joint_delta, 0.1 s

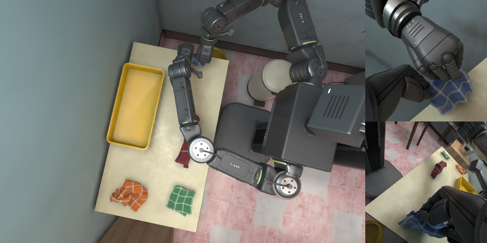R joints 104 62 -99 109 115 -74 -49, 445 -220 120, 2 -22 -98, -5 97 -22, 0, tips 10 30 105, 18 40 105, 1 42 106, -11 40 103, -23 40 92. L joints 89 -2 -87 63 110 -47 -30, 524 -215 119, 2 -22 -98, -6 97 -22, 0, tips 12 -30 106, 18 -42 105, 4 -41 106, -10 -38 102, -23 -40 92. Torso joints 586. Base. Camera 452 147 995, 2 -7 -100, -96 -27 0

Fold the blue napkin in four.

R487479488511469517527500t507533484i498483491m503492495r500499499l500501500 L472531502534492527488500t504466483i497518491m500511495r500499500l500499500 B500500500
